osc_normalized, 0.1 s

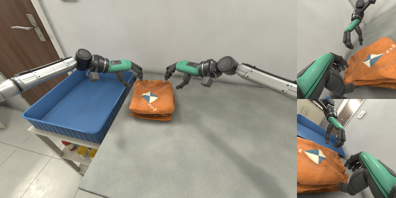R 666 -89 893, 26 34 -91, 53 73 43, 47, tips 15 16 124, 21 78 126, 4 78 125, -12 78 122, -27 81 109. L 674 85 887, 17 -39 -90, -35 83 -43, 47, tips 15 -16 124, 21 -78 125, 4 -78 125, -13 -78 122, -27 -81 109. Base. Head 2 32. Camera 191 3 1238, 72 3 -69, 3 -100 -1

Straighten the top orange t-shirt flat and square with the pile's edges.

[-0.003, 0.003, -0.027, 0.017, -0.013, 0.021, 0.01, 0.000, 0.000, 0.000, 0.000, 0.000, 0.000, 0.000, 0.000, 0.000, 0.000, 0.000, 0.000, 0.000, 0.000, 0.000, 0.011, -0.014, -0.020, -0.003, 0.003, -0.011, 0.02, 0.000, 0.000, 0.000, 0.000, 0.000, 0.000, 0.000, 0.000, 0.000, 0.000, 0.000, 0.000, 0.000, 0.000, 0.000, 0.000, 0.000, 0.000, 0.000, 0.000]
